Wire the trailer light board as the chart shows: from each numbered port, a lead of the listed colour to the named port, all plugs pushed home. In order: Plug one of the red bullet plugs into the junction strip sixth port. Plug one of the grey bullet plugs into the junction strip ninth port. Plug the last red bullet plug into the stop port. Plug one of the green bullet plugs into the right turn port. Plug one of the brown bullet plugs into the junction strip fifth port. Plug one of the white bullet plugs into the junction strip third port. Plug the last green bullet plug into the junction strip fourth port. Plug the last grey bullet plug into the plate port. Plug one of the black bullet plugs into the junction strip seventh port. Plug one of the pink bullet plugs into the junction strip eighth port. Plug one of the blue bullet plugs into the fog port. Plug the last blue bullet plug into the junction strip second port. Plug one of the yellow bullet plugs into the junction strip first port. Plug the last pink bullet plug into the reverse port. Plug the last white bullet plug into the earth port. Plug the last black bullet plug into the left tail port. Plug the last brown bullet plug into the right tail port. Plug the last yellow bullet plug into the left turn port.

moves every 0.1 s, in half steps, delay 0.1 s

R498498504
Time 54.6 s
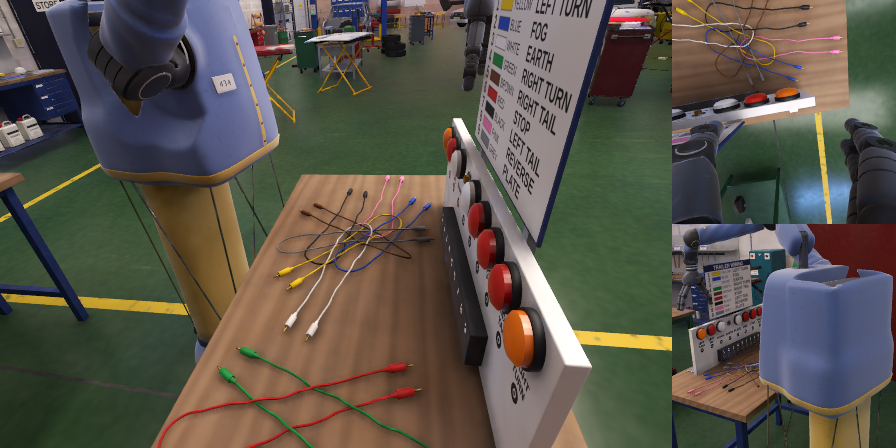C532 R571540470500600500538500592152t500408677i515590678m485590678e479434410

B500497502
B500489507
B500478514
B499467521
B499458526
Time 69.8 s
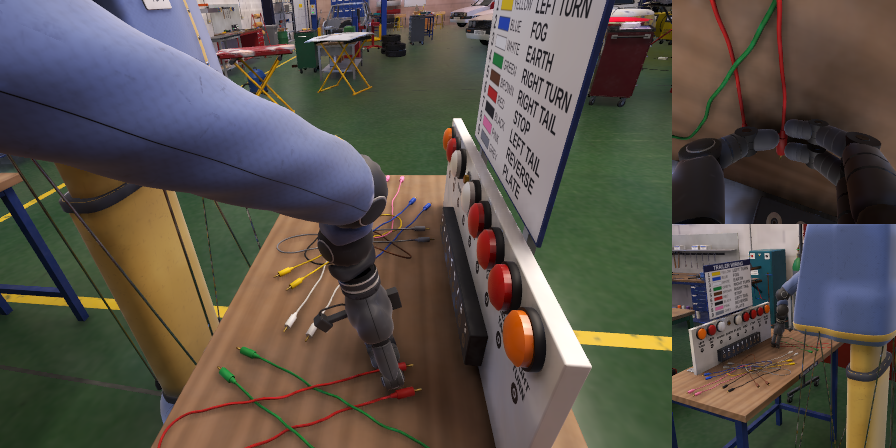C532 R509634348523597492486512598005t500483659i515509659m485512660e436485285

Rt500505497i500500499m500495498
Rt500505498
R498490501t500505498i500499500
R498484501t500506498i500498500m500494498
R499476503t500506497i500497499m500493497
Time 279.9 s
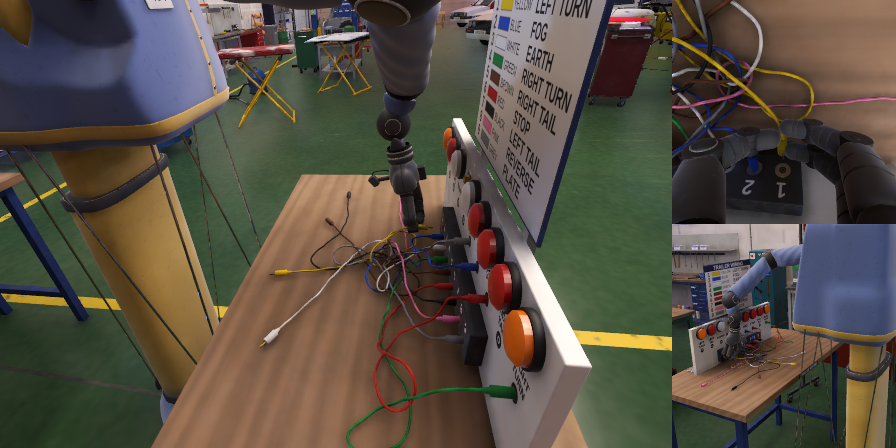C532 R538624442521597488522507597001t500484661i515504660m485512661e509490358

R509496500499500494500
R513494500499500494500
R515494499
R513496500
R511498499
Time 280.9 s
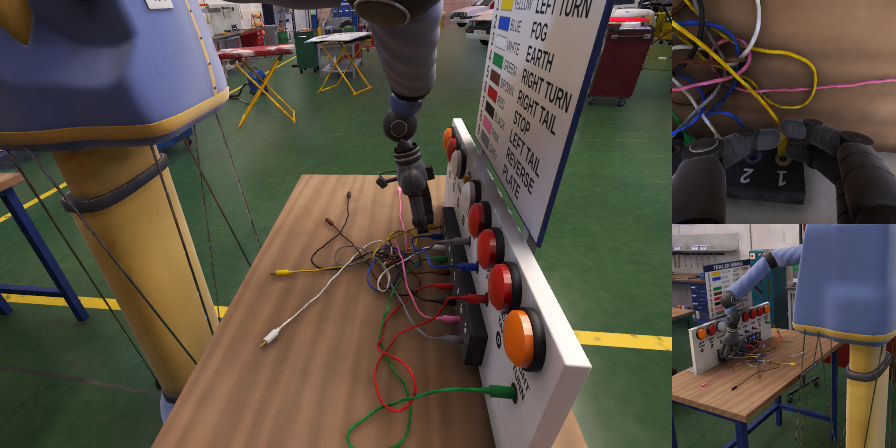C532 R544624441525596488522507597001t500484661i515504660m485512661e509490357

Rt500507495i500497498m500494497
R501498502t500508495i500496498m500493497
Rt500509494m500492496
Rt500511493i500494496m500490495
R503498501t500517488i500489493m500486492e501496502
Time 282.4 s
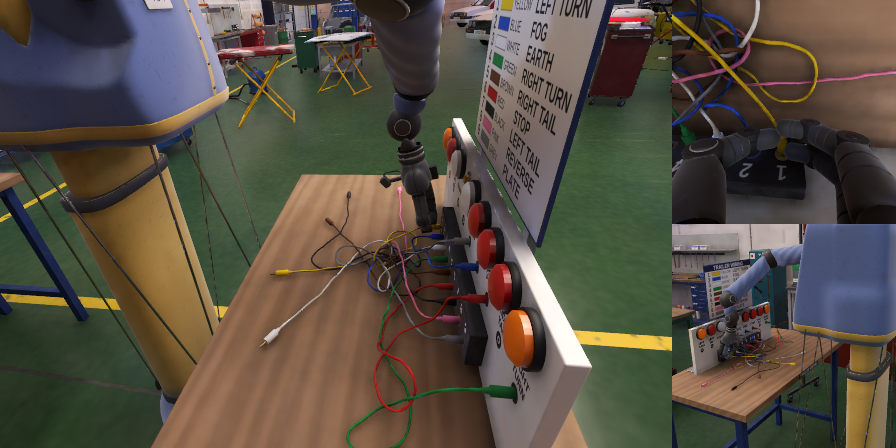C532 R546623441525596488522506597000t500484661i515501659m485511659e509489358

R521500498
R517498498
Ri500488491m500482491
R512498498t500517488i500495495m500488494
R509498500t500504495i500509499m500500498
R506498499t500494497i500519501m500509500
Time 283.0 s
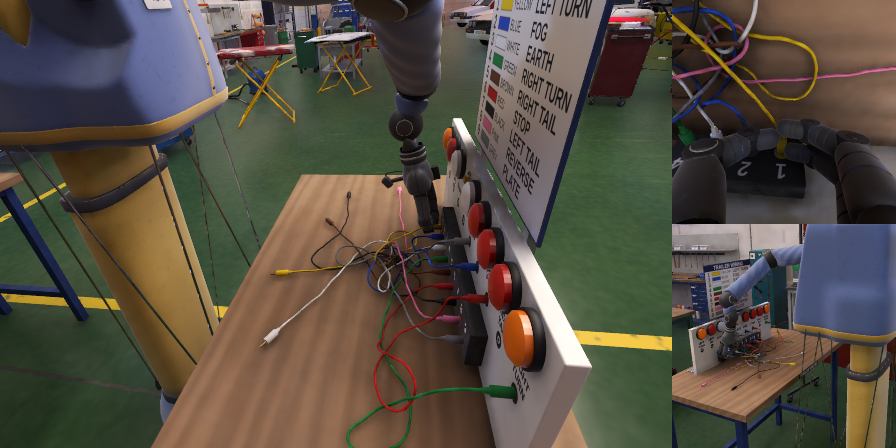C532 R547624441525596488522506597000t500484661i515501659m485511659e509490358

R504496500t500492498i500519501m500510501
R501494502t500491500i500518503m500510502
R491496505t500497500i500507501m500504501
R485492506i500501500
R480486504i500498500
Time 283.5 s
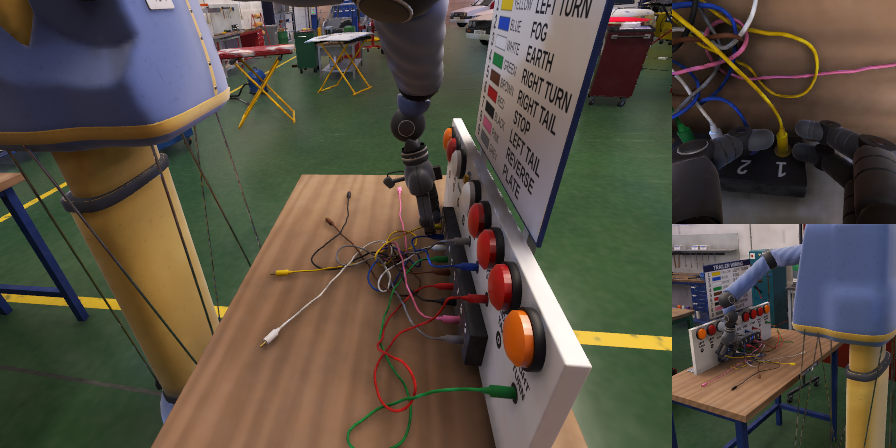C532 R548624441525596488522506597023t500476659i515523660m485522660e509490358

R480482504m500499500
R480482504
R484486504
R492490502
R497494504
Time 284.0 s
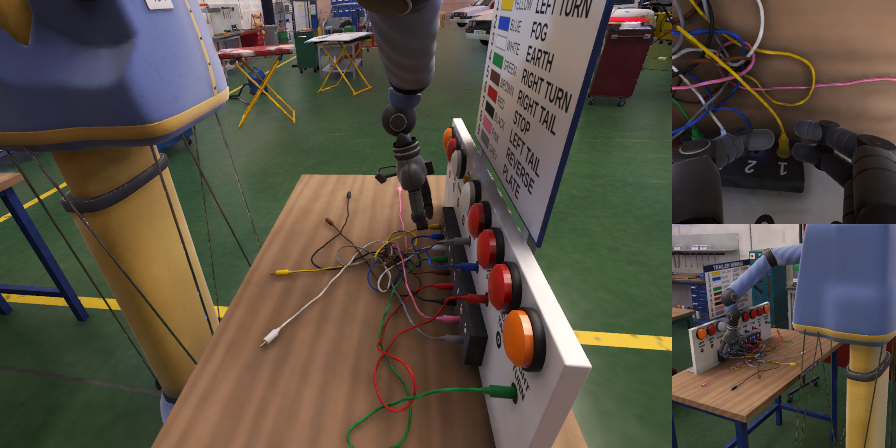C532 R543620441525596488522506597021t500477658i515521660m485521660e509488357

R497496504
hold
hold
hold
R495494503
R489492508
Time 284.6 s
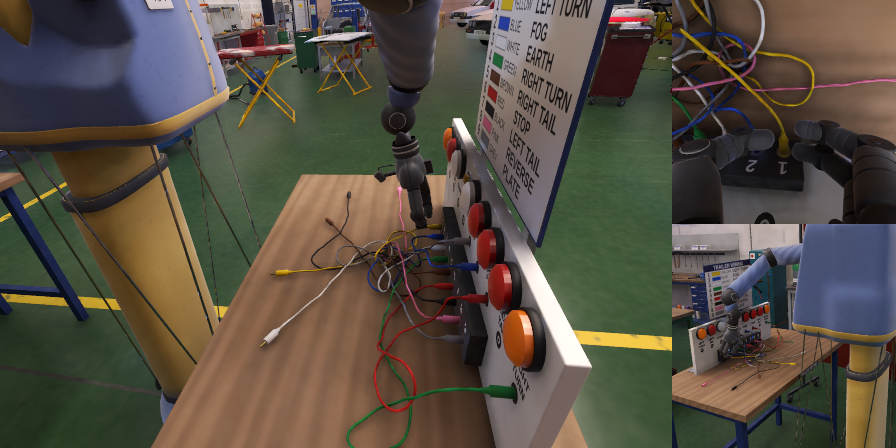C532 R543620442525596488522506597021t500477658i515521660m485521660e509488357

R481490524500496500500e507494517
R476490544500490500500
R477488571501472502500
R480490590501450502500
R486492596501436502500e513494529
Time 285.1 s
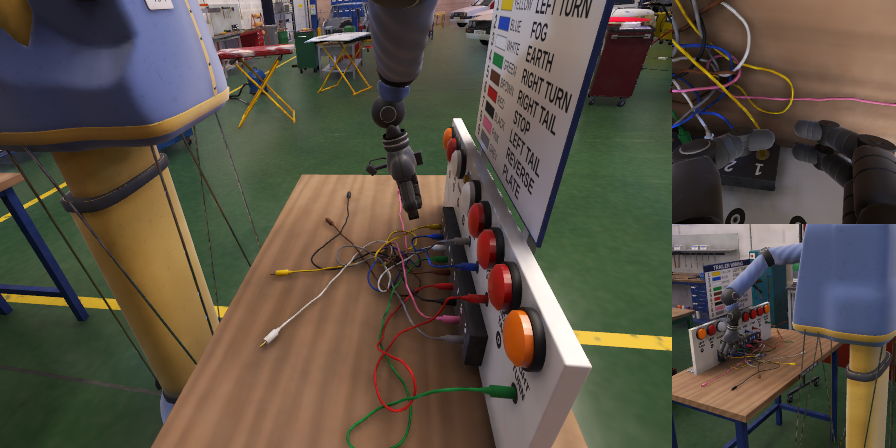C532 R537617455526596494502506600021t500477658i515521660m485521660e512487364

R493494592504430503500e508494528
R497496592504428503500
R499498591504428503500
R502500592502428504500
R504500593502428504500e514494543
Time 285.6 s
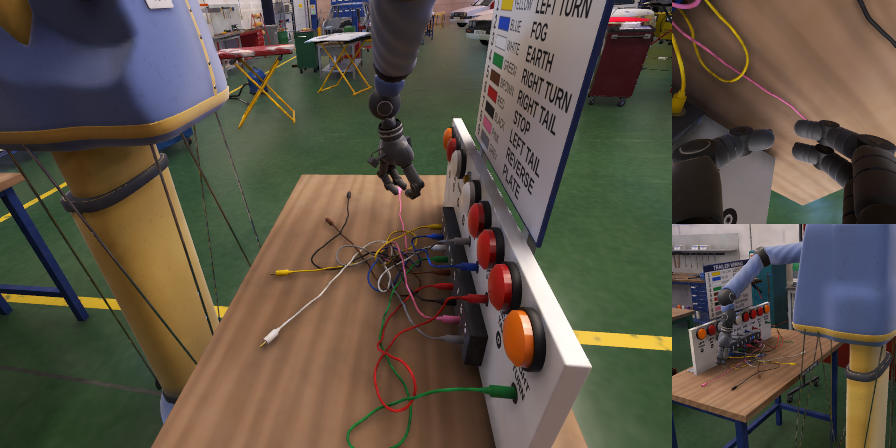C532 R537617478522597510446504584021t500477658i515521660m485521660e515485372

R504502593502430504500e516488555
R504502593502430504500
R507506594502428504500
R507510594501432502500
R508514587501450502500
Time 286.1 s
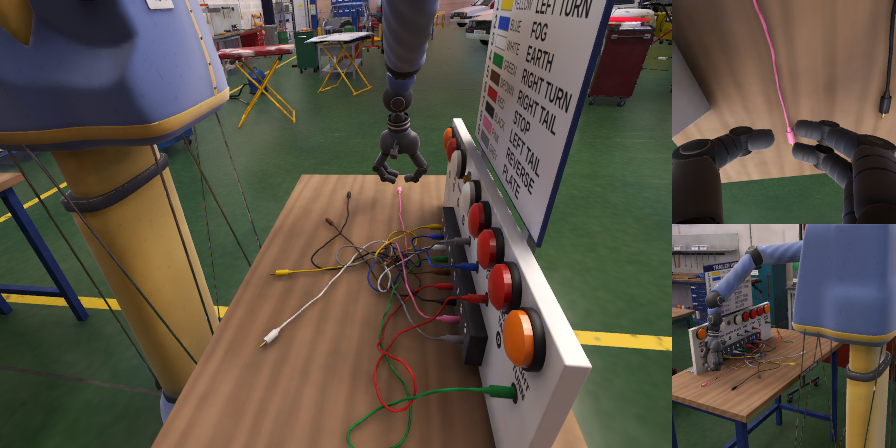C532 R538619505507598521404501528021t500477658i515521660m485521660e520483393

R506516574500472500500e507512573
R502516546500488500500e504510550
R501512522
R498508505
R498500501
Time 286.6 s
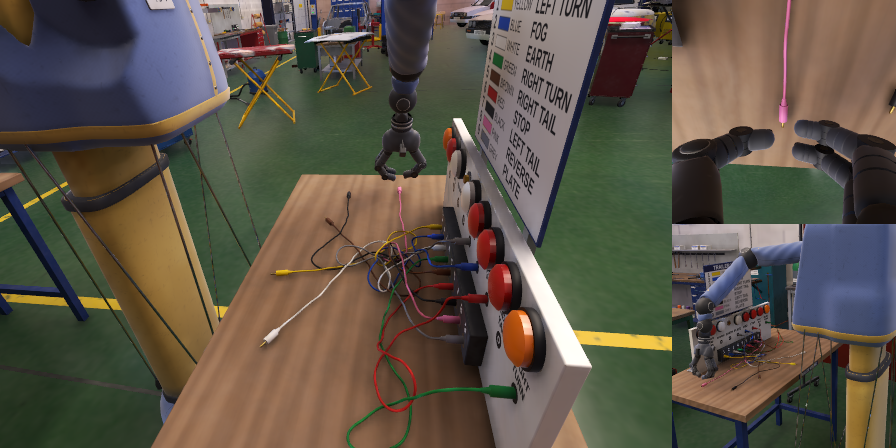C532 R539623516503598521401500514021t500477658i515521660m485521660e521485405

hold
hold
R497502495
R495510487
R495524478500498500500
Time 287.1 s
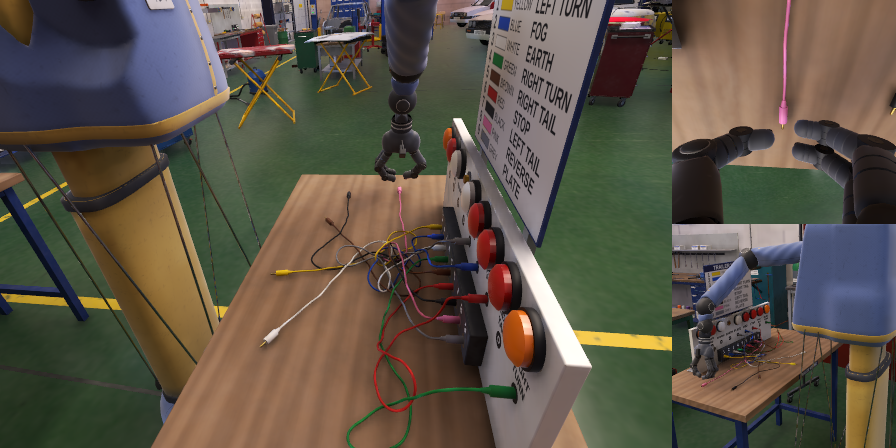C532 R539624514503598521401500515021t500477658i515521660m485521660e521486403

R495536473
R497540477
R498536488
R496524497
R496514502
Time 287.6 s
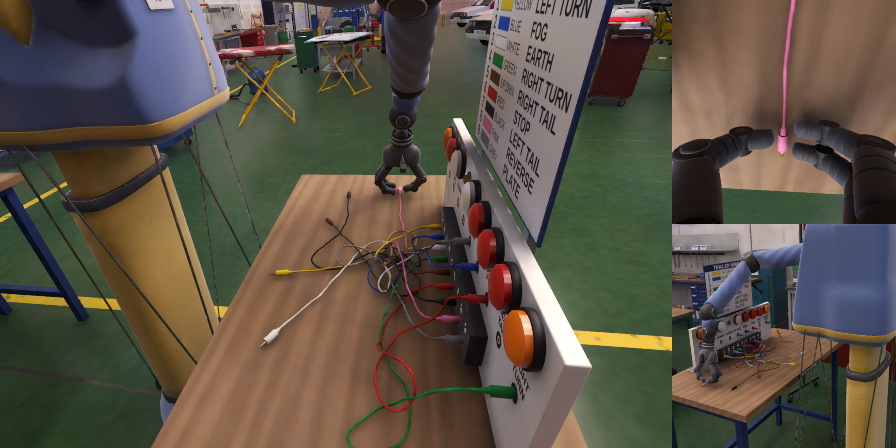C532 R539633509503598522401500514021t500477658i515521660m485521660e520491400

R497504504
R499502503
hold
hold
Rt500504500i500497501m500496500
Ri500496501m500495500
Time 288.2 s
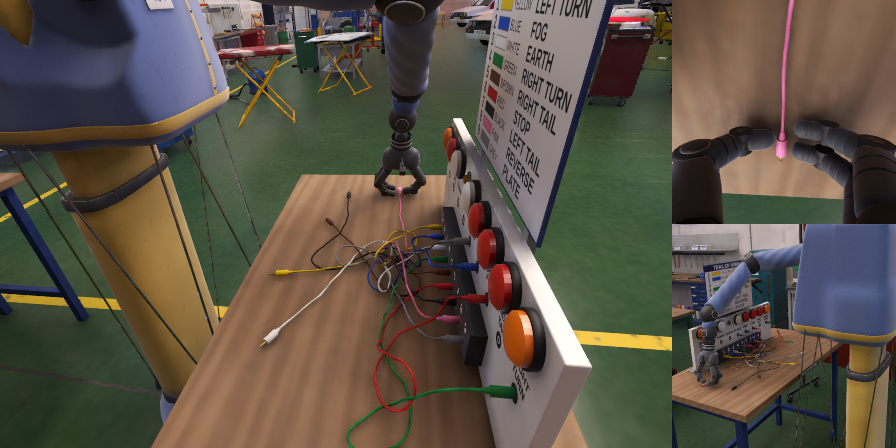C532 R538635509503598521401500514021t500477658i515521659m485521660e520493400

Rt500504500m500495500
Rt500504500i500496501m500495500
Ri500496501m500495500
Rt500503500m500495500
Rt500504500i500496501m500495500
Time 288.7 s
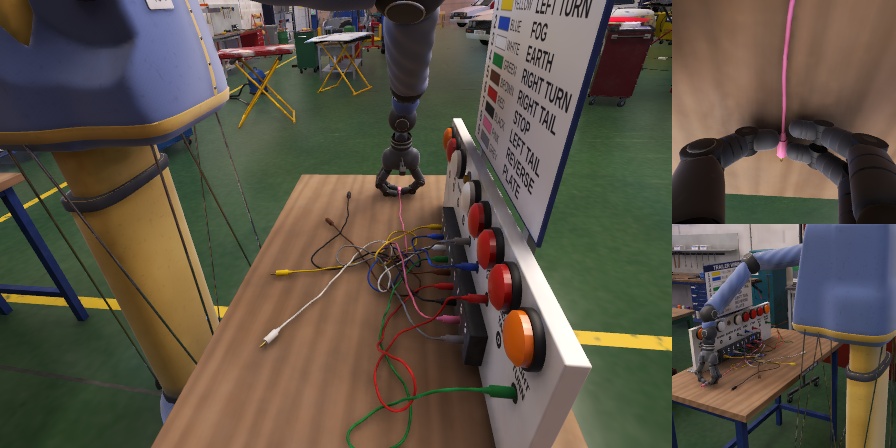C532 R538635509503598521401500514007t500484659i515514659m485512660e520493401

Rt500499500i500496501m500499500
Ri500496501m500500499
Ri500496501
Rt500502499i500501500m500499499
Rt500504498i500500499m500497499
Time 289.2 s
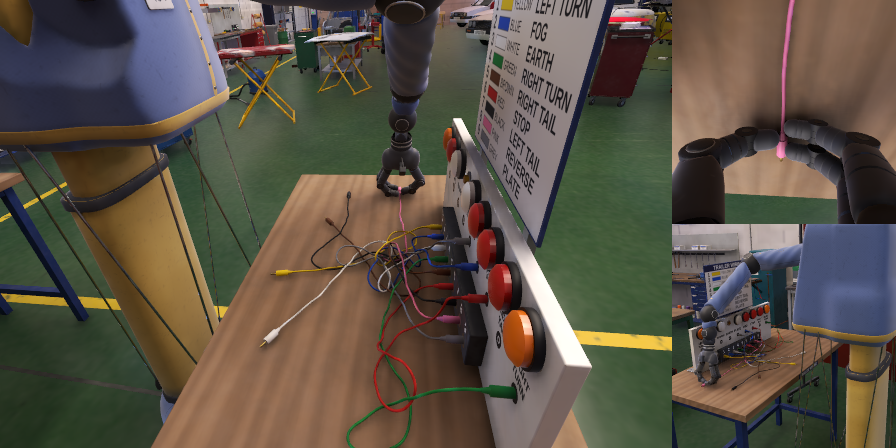C532 R538635509503598522401500514005t500483659i515509659m485512660e520493400

R498498501t500504498
R498492501t500504499i500499500m500496499
R499484503t500505498
R497478504t500504498
R496474502
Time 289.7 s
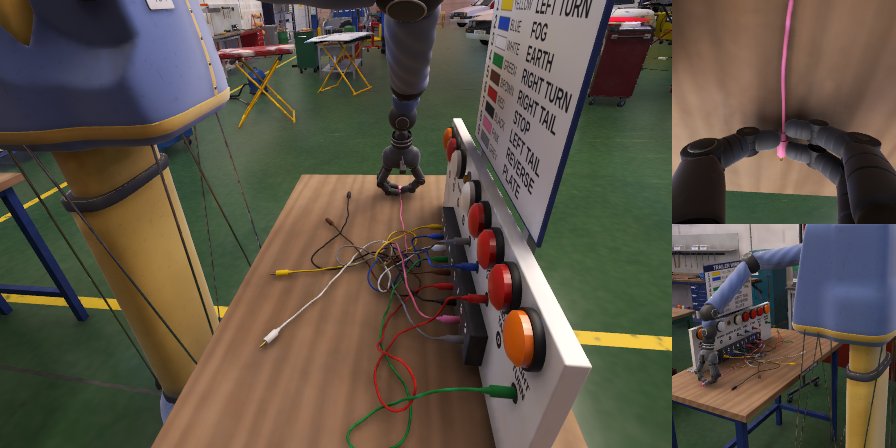C532 R539633509503598522401500514004t500485659i515510659m485513661e520492400

R498468501e503478501
R498466501e503476501
R499470503e502480499
R499478503
R499486503
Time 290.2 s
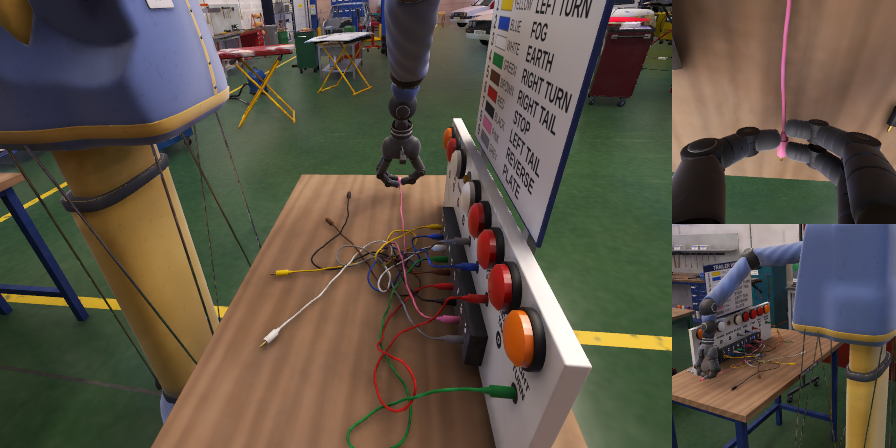C532 R539625509503598522401500514004t500485658i515510659m485513661e520486399

hold
hold
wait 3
R498500501
hold
hold
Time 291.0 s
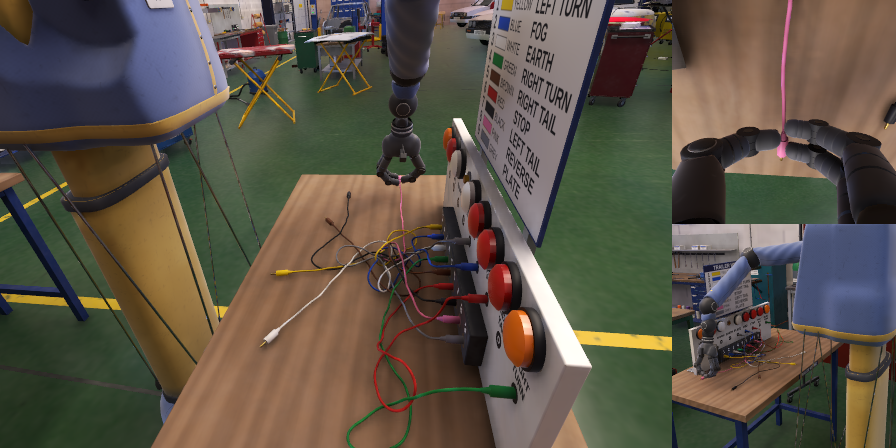C532 R538625509503598522401500514004t500485658i515510659m485513661e520485399

hold
R498486492
R498472474500504500500
R494460442500522500500
R492456413500542500500e486478410
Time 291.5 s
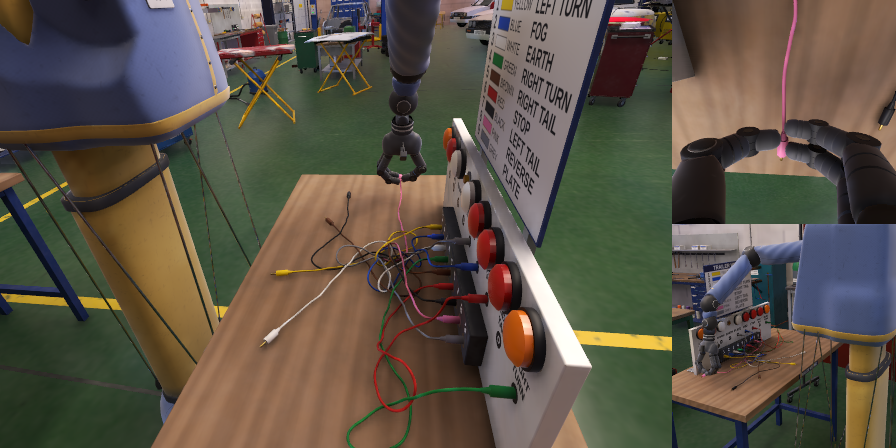C532 R538621505504598522401500517004t500485658i515510659m485513661e520483395

R492458400500560500500
R493464402500570500500t500505498i500498499m500494497
R494468404500574500500t500505497i500497499
R497472404500574500500t500506497m500493497e475494423
R498474403498576501500t500507496i500496498m500492496e477490431
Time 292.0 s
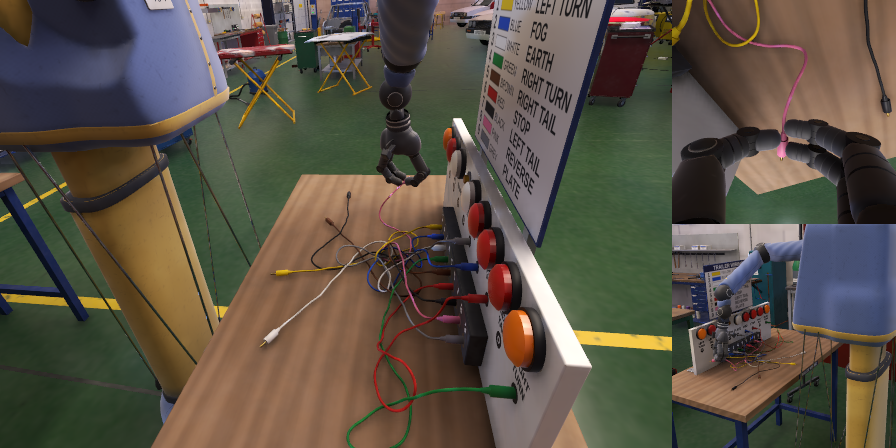C532 R537611479516597517428500569004t500485659i515509659m485513661e515480370

R501474404498576501500t500508496i500496498e478488437
R503476403498576501500i500496498e478490442
R505478402498574501500m500491496e477492444
R510480404498570501500i500496498e477492449
R516484407497562499500e478492455
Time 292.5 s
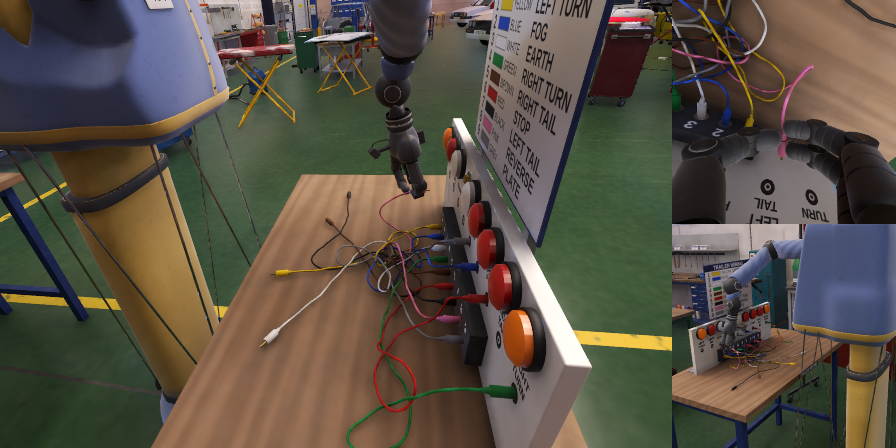C532 R538605452523597503488499599003t500485659i515508659m485513661e508477353

R522492427497540499500e481496460
R524496451498518501500e486494469
R518500474i500497499
R511498492t500505497i500499500m500494497
R505498502
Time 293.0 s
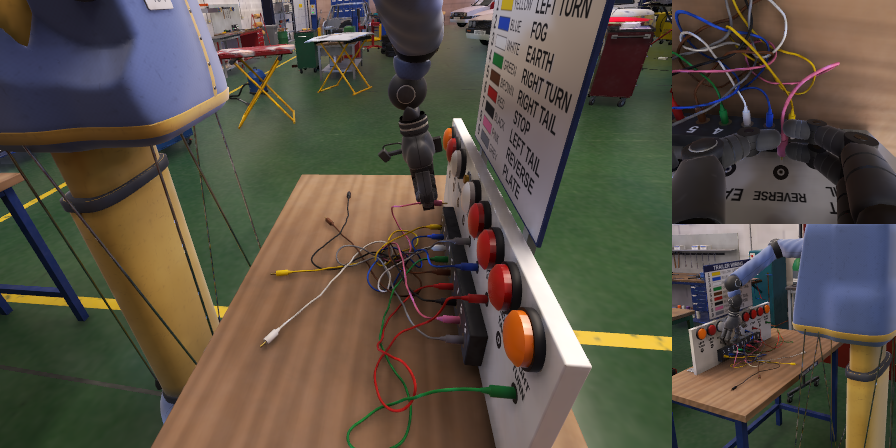C532 R544604437522597497513500599003t500485659i515508659m485513661e503475344

R501498502499500498500
hold
hold
hold
R504498503499500498500
R511496503
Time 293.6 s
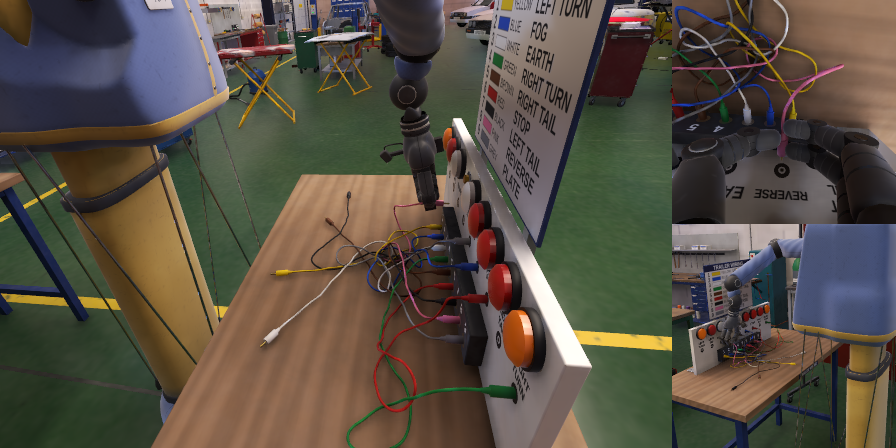C532 R544604436523597497513500599003t500485659i515508660m485513661e503475344

R515494503
R514494501
R512496501
R511498499
R509500500
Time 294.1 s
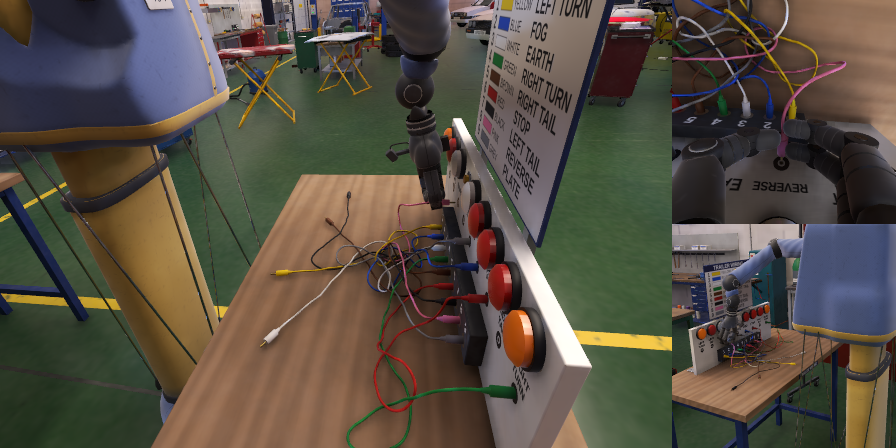C532 R548604436523597496513500599003t500485659i515508660m485513661e504475345

R507500501
R506500503
R505498502
hold
R503498501t500506496i500497498m500493497
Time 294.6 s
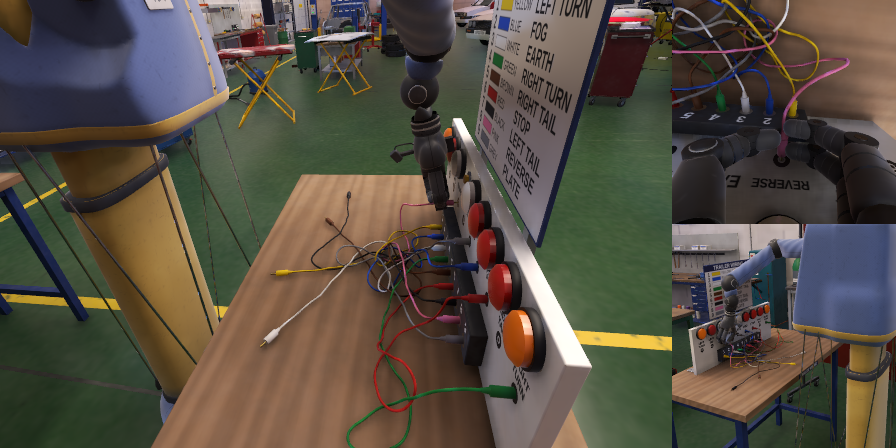C532 R550604436523597496513500599003t500485659i515508660m485513661e504475345

R501498502t500507496m500492497
Ri500496498m500492496
Rt500508495i500496497m500491495
R501498502t500513492i500491495m500486493
R505496502t500520487i500487491m500481489
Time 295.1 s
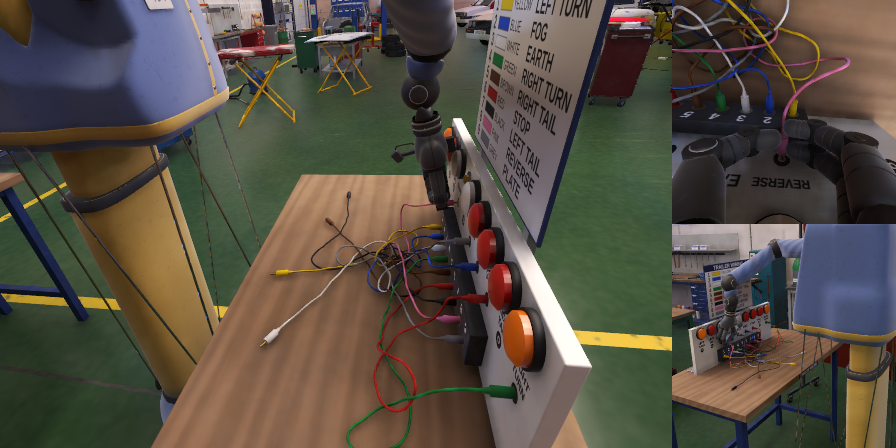C532 R551604436523597497513500599003t500485659i515508660m485513661e504475345

Rt500520486i500486491
R505498502t500521486m500480488
R507498501
Rm500479488
R508498502i500487492
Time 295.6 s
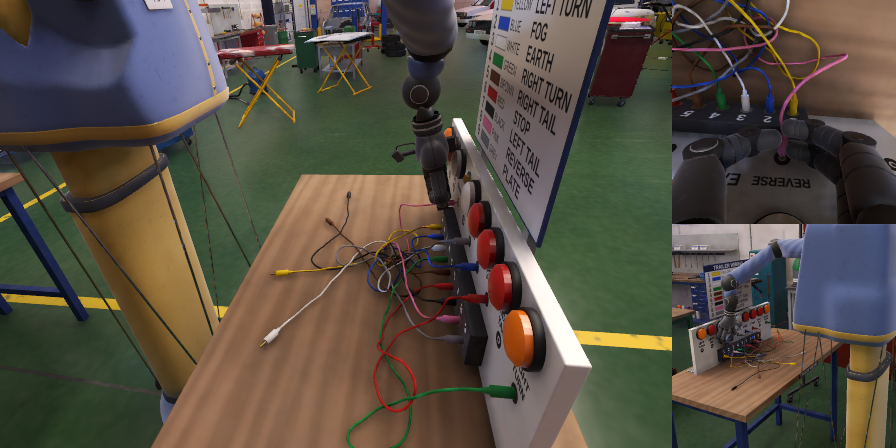C532 R551604436524597496513500599001t500486660i515506659m485513662e504475345

R510498502
R514498501
R518498500
R521498500
R522498499501500497500
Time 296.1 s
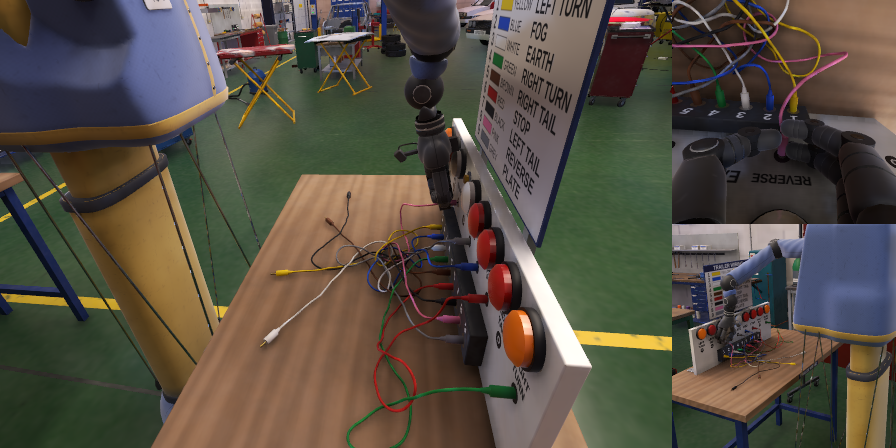C532 R552604436523597497513500599001t500486660i515505659m485513662e504476345

R520500499
R520500499t500522485
R518500500t500518487i500490494m500482490
R513500500t500507493i500501498m500493494
R510500502t500496498i500512501m500505498
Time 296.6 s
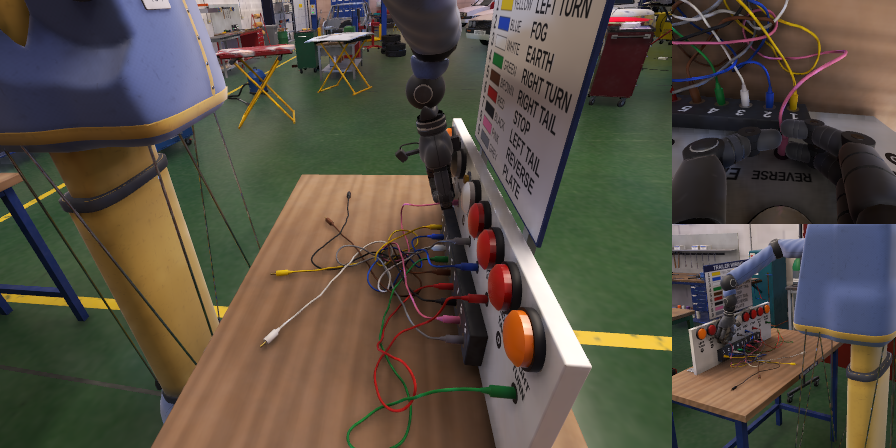C532 R553604435524597497513500599001t500486660i515505658m485513662e504476345

R507500501t500492500i500515502m500508499
Rt500491501i500516504m500509500
R503496501i500516505m500505501e499492503
R493494504t500498500i500508503m500502500e501492502
R483488507i500501500
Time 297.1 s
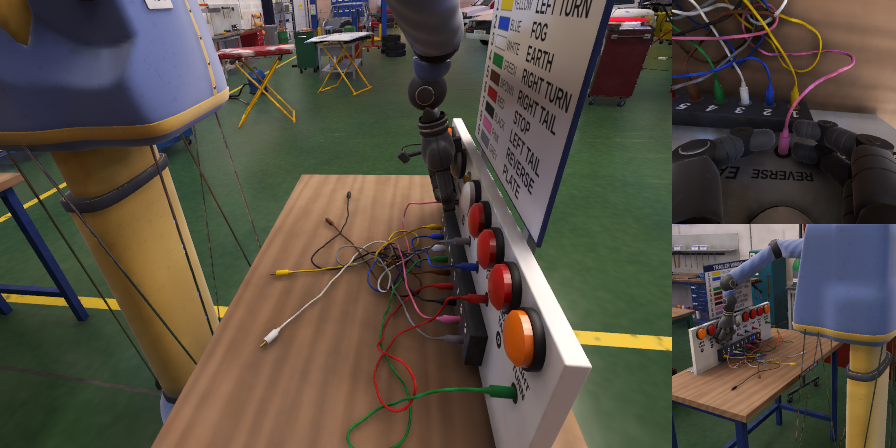C532 R554605435524597497513500599022t500477659i515522660m485521660e504475345

R477484508t500501500i500497499
R480474504
R481484503
R487490505i500499500
R493494504
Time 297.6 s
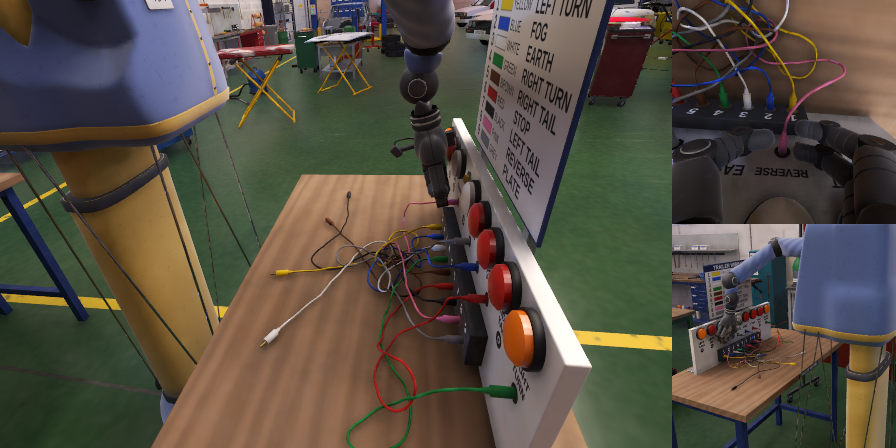C532 R550601436525597497513500599021t500477659i515522660m485521660e503473344

hold
hold
R496496502
R492496502
R487494500
R469496494
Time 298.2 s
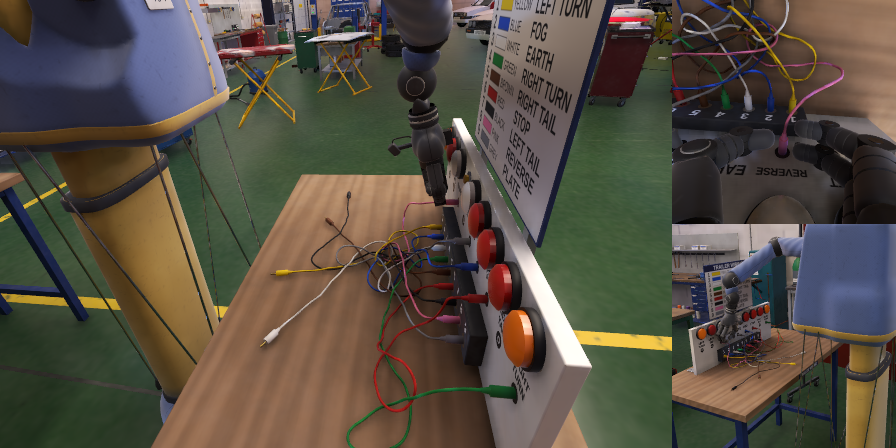C532 R549600436524597497513500599021t500477659i515521660m485521660e503472343

R450496483500502500500
R426502463498514501500
R407506445498528501500
R398512437501542502500
R398514432501554502500
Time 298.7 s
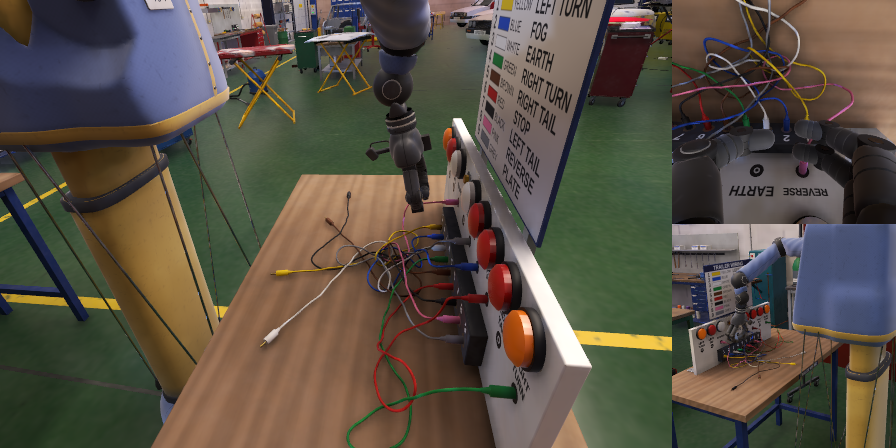C532 R534601428524597494523500597021t500477659i515521660m485521660e498474336

R401516430499562503500e489468483
R403518429499564503500e491458487
R408516429499562503500
R404520427499562503500
R405520424499562503500
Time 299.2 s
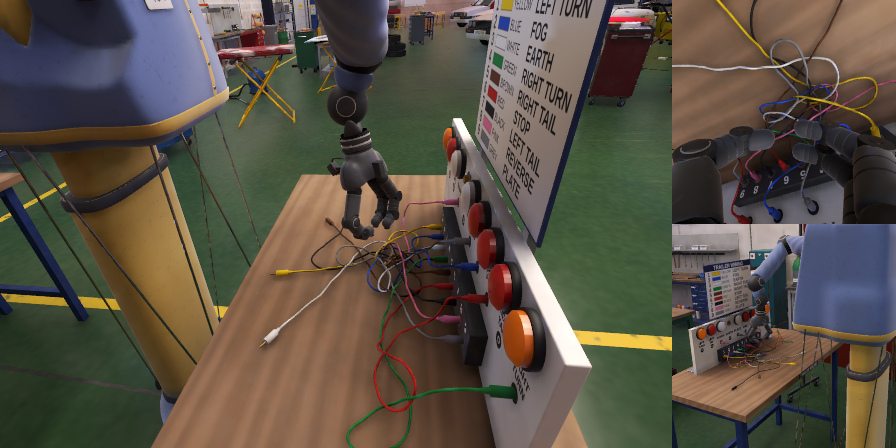C532 R508605409517597485570499572021t500477659i515521660m485521660e492471328

R405520424499562503500e453518441
R406522426499562503500e445518439
R409524426499562503500e435522433
R409526426501562502500e421520429
R412526429501558502500e412522425
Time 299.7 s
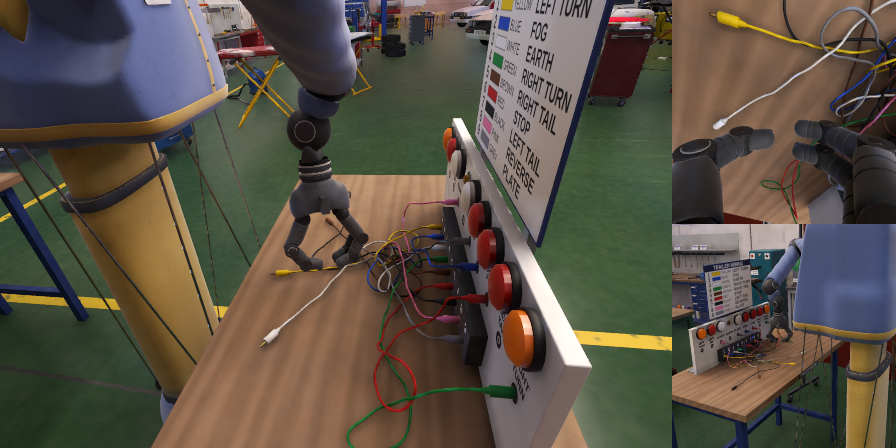C532 R483611388505598479597500522021t500477659i515521660m485521660e479477313

R440514451500538500500e429518443
R466510475498518501500e454524465
R485502490498510501500e467520477
R486504491498508501500e464526476
R485504492500506500500e450540470
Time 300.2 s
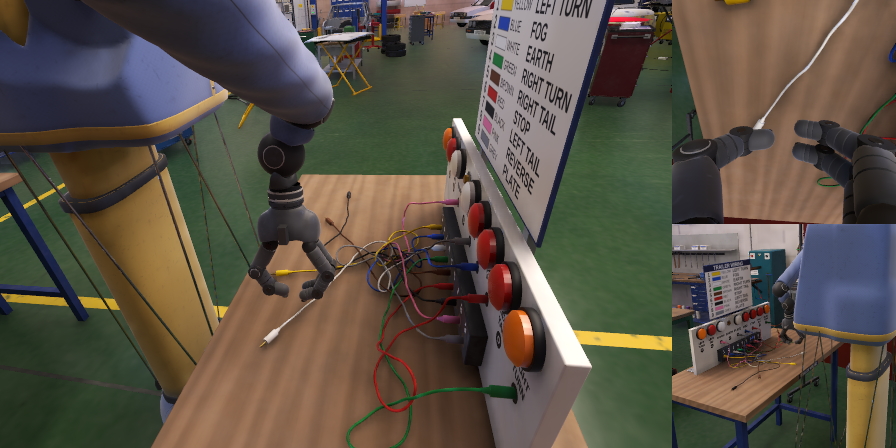C532 R469616376498598479600500491021t500477659i515521660m485521660e464482301

R482504492500506500500e431564460
R483502484500508500500e420572461
R482504483500508500500e433548468
R484504486500506500500e451524476
R485504490500506500500e460512480
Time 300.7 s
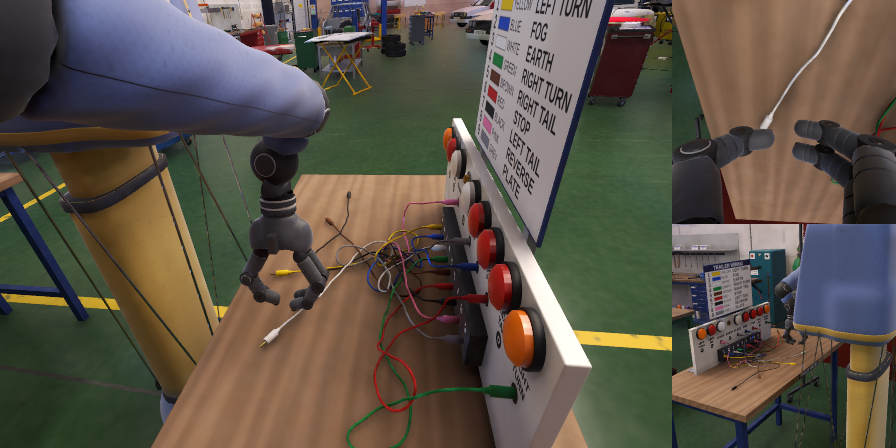C532 R464618372496598480599501484021t500477659i515521660m485521660e449496293

R485504490500508500500e457512480
R475510484499508498500
R461518473499506498500e449498477
R460520472497504499500e460486476
R474516482e478484484
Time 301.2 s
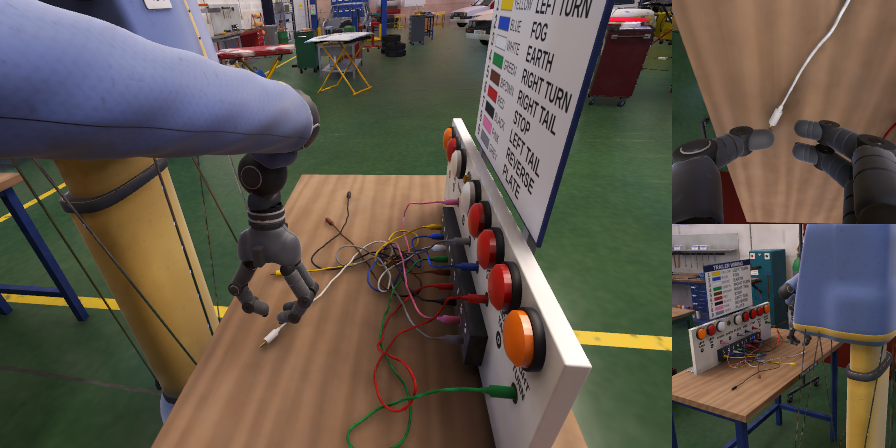C532 R459621367495598480598500478021t500477659i515521660m485521660e440498289

R490508494e489490492
R496502502500500500500e490494494
hold
hold
hold
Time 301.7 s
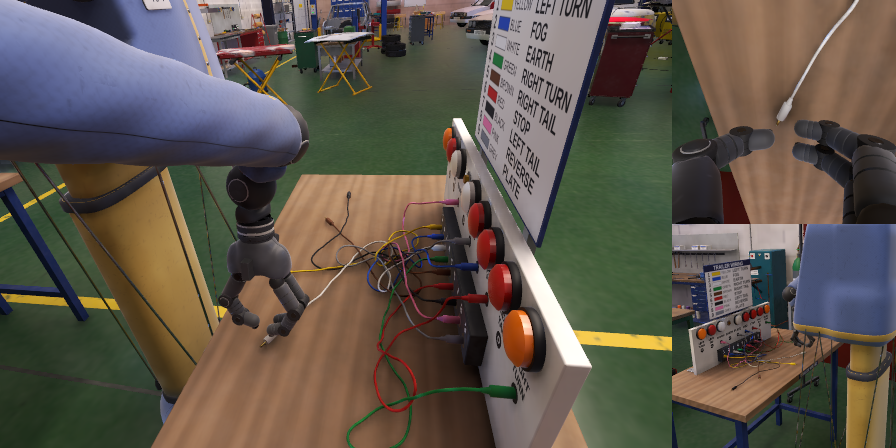C532 R455624364495598479597500478021t500477659i515521660m485521660e439496287

hold
R500502509500496500500t500498500i500502500m500501500e503496501
R503508519500490500500e520494508
R507522526500488500500e537498519
R509534529500488500500m500501500e535512520
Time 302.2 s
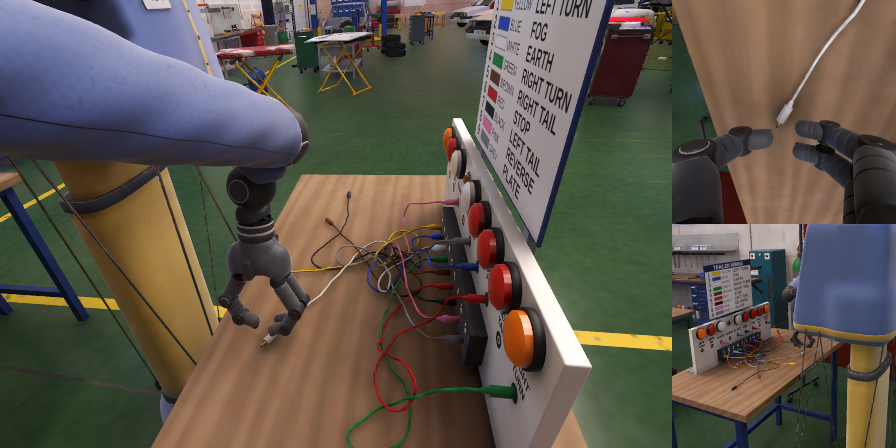C532 R456625366496598479598500481023t500476659i515522660m485522660e442496289

R505540522500492500500
R499536514500496500500
R498522505
R497510504
R499504503
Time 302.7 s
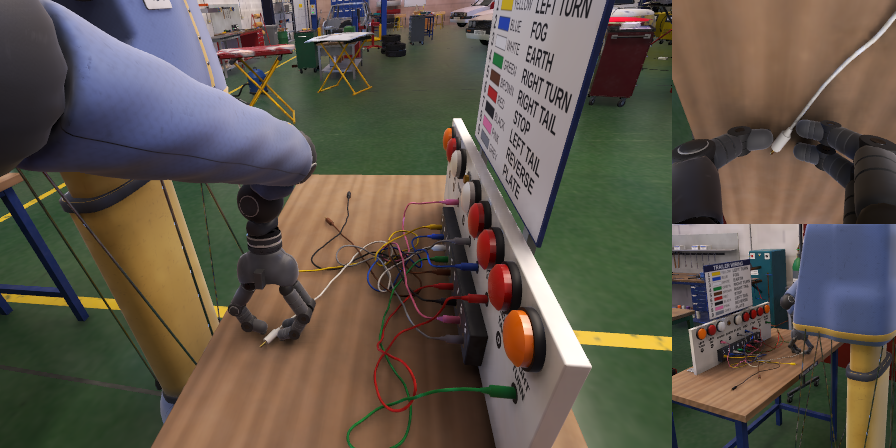C532 R457634370497598479599500487025t500476659i515523659m485523660e449501294

Ri500500501
R497502504
Ri500501502
Ri500501503
hold
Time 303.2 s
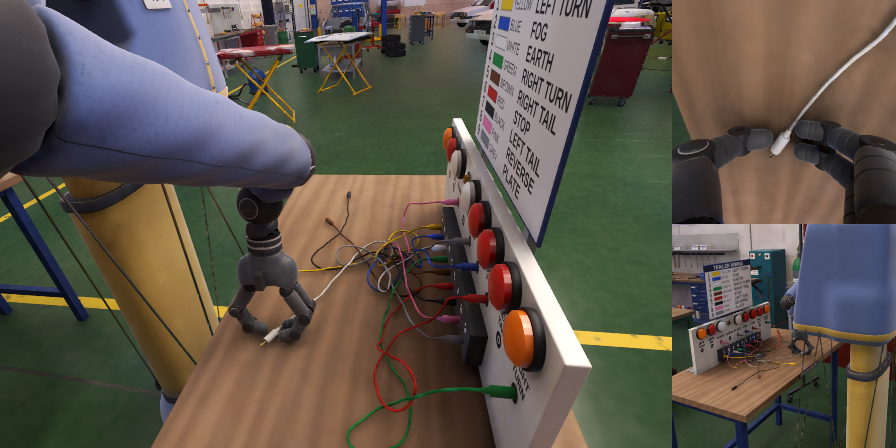C532 R457634370497598479599500487024t500475659i515522658m485523660e448501293

Ri500502504
R497496504
R499494507
hold
R501498506i500503502
R500502504
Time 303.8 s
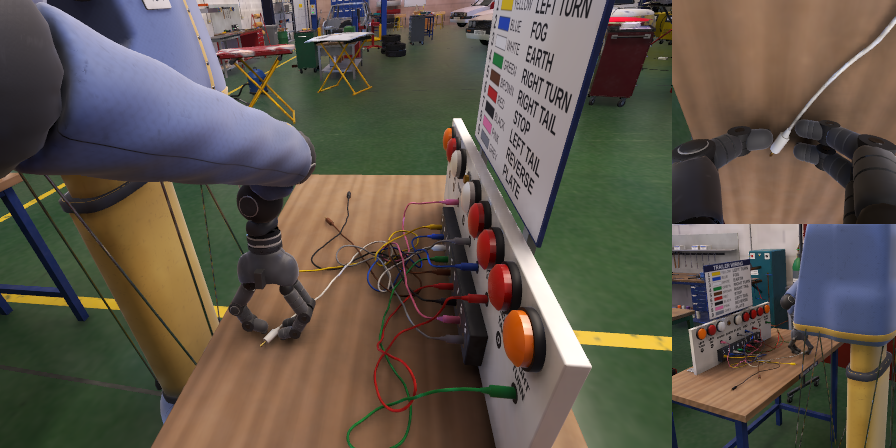C532 R457634371497598479599500487024t500475659i515522661m485523660e449501294

R498506505
hold
Rt500505500i500496501m500495500
hold
Rt500505500i500496501m500495500
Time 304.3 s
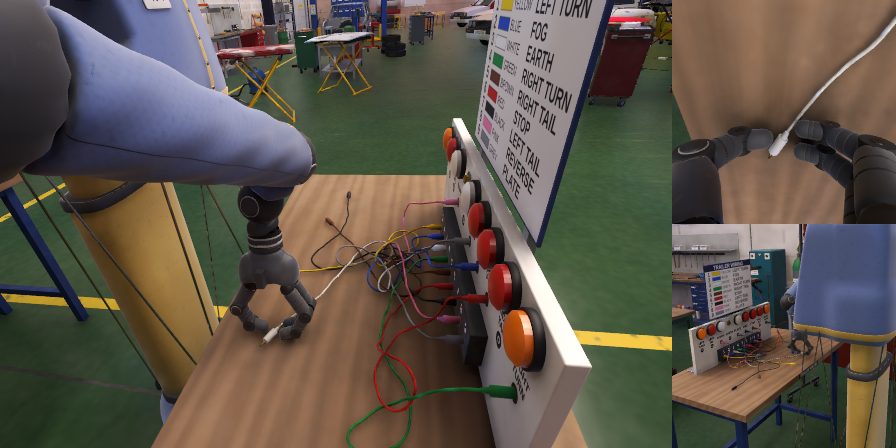C532 R458634371498598479599500487020t500478659i515520659m485521660e449502294

Rt500504500i500496501m500495500
Rt500503500m500495500
Rt500503500i500497502m500495500
Rt500504500i500497502m500495500
Rt500504500i500497502m500495500
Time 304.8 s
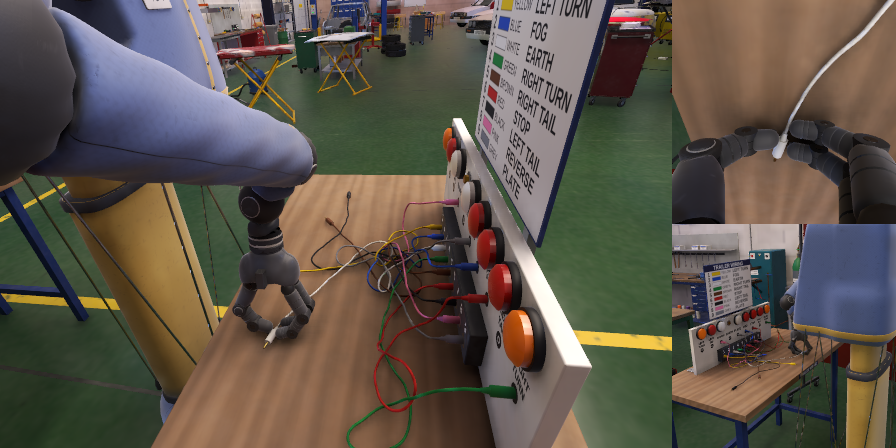C532 R458634371497598479599500487009t500483659i515515658m485514660e449502294

Rt500499500i500497502m500498500
Ri500496501m500500499
Rt500499499i500496501
Ri500496501
Ri500497501
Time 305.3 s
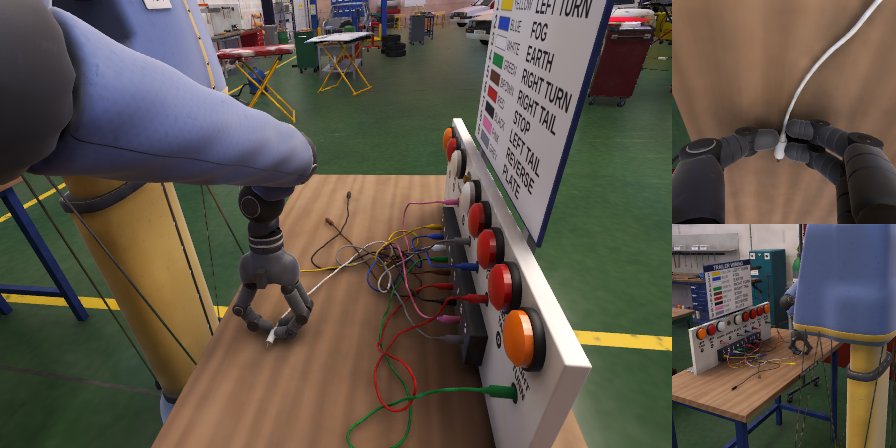C532 R458634371497598479599500487006t500483659i515511659m485512660e449502294

Ri500497501
Ri500497501
Ri500497501
Ri500497501
Ri500497501
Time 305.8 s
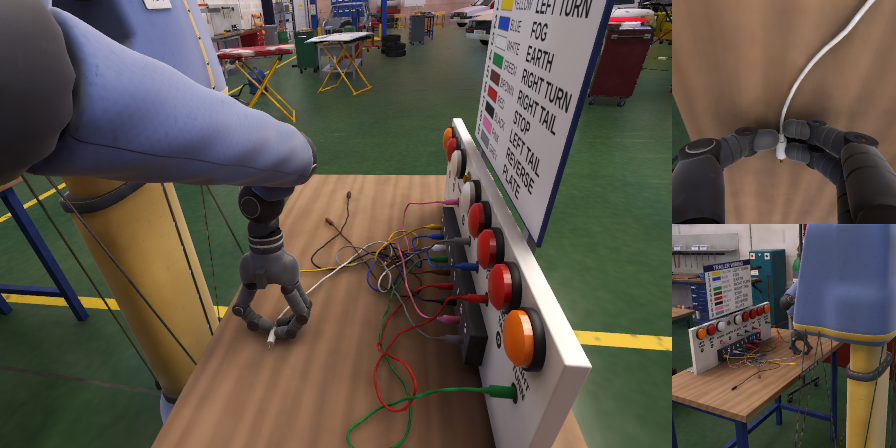C532 R458634371497598479599500487004t500483659i515507659m485512660e449502294

Ri500497501
Rt500502500i500501501
Rt500505498i500499500m500497499
Rt500507497i500497499m500495498
Rt500509496i500496498m500494497
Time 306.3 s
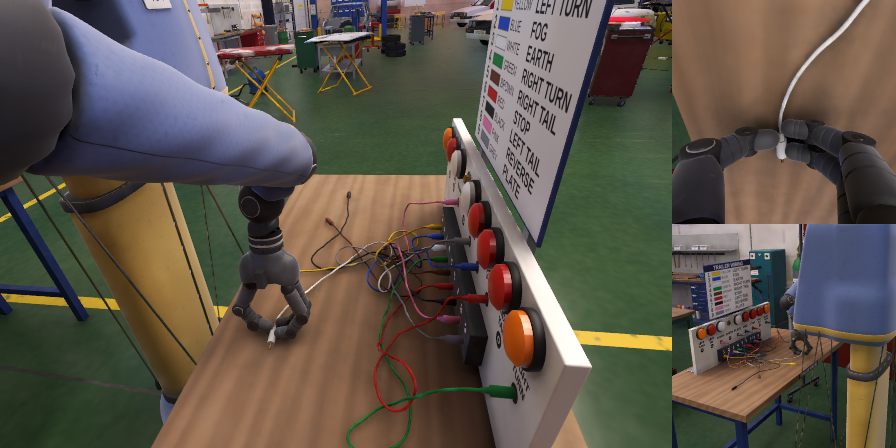C532 R458634371497598479599500487003t500484659i515506659m485512660e449502294

Rm500493497
R497496499i500495498
R497490499
R498480501t500507496i500496499m500493497
R497474504t500505497i500498499m500495498
